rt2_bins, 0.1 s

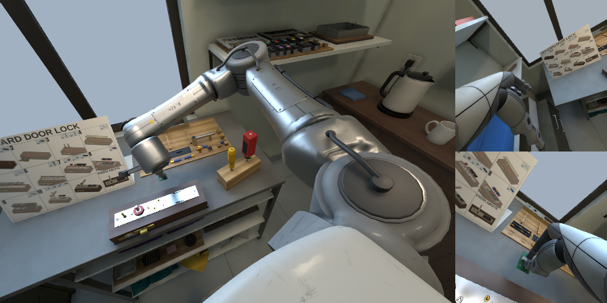R 593 -115 122, 3 -1 -100, 95 -31 3, 0, tips 17 41 134, 17 60 135, 7 49 68, -11 47 60. L 405 514 466, 0 0 -100, -100 0 0, 104, tips 9 10 133, 25 -112 135, 7 -113 135, -11 -113 131. Base. Head -39 46. Camera 117 -49 662, 54 -44 -72, -63 -78 0

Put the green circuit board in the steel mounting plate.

0 115 141 127 128 128 128 255 128 128 128 128 128 128 128 128 128 128 128 128 128 128 128 128 128 128 0 128 128 128 128 128 128 128 128 128 128 128 128 128 128 128 128 128
